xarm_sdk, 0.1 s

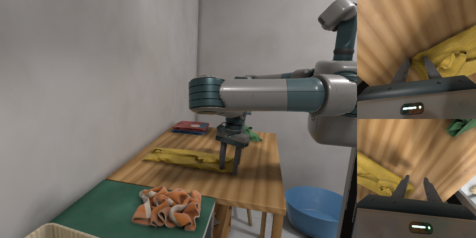R 438 -160 851, 5 11 -99, -92 -37 -9, 51. L 434 66 777, 6 -2 -100, 93 -37 7, 50. Base. Camera 334 1135 1254, 28 -93 -24, -96 -29 1
right.set_servo_cartesian([437.6, -159.8, 851.4, -175.0, 4.7, -67.8])
right.set_gripper_position(335)
left.set_servo_cartesian([434.4, 65.8, 776.8, 176.3, -0.2, 68.1])
left.set_gripper_position(334)
base.move(0.0, 0.0, 0.0)

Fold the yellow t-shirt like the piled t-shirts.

right.set_servo_cartesian([437.6, -159.9, 851.4, -175.0, 4.7, -67.8])
left.set_servo_cartesian([435.1, 65.8, 774.2, 176.3, -0.2, 68.1])
base.move(0.0, 0.1, 0.0)
